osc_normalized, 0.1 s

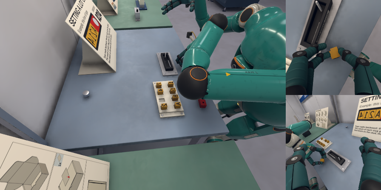R 454 -217 230, 41 88 -23, 85 -46 -23, 126, tips 0 -75 146, 12 74 147, -12 74 147. L 387 -58 39, 31 -20 -93, -81 -57 -15, 21, tips 0 20 147, 12 -24 147, -12 -13 146. Base. Camera 514 565 495, 9 -63 -77, -99 -14 0

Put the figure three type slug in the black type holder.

[0.000, 0.000, 0.000, 0.000, 0.000, 0.000, -1.00, 0.000, 0.000, 0.000, 0.000, 0.000, 0.000, 0.000, 0.000, 0.000, -0.001, 0.001, -0.024, 0.001, 0.001, -0.007, 0.91, 0.000, 0.000, 0.000, 0.000, 0.000, 0.000, 0.000, 0.000, 0.000, 0.000, 0.000, 0.000]
